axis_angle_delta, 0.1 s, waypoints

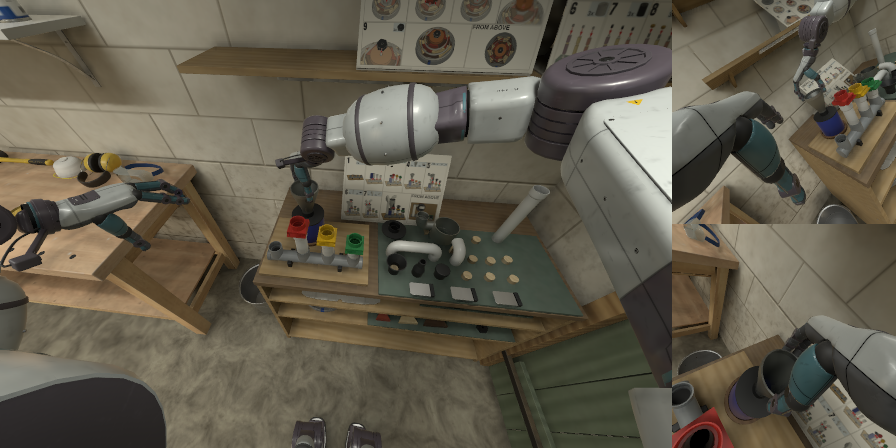R 695 181 266, 0 1 -100, 87 50 1, 88, tips 20 4 153, 30 112 155, 6 112 154. L 445 482 335, 36 -20 -91, -79 45 -41, 119, tips 21 14 152, 30 -130 154, 6 -130 154. Base. Camera 121 9 755, 65 7 -76, 11 -99 0

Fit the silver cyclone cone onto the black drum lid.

right position: 0.0 0.0 -0.2; rotation: -0.36 0.86 -0.36 0.3; gripper: 7.3; thumb: 0.1 2.0 0.0; index: 0.0 -1.2 0.0; middle: 0.0 -0.6 0.0
left position: -0.1 0.1 -0.1
base: 0.0 0.0 0.0
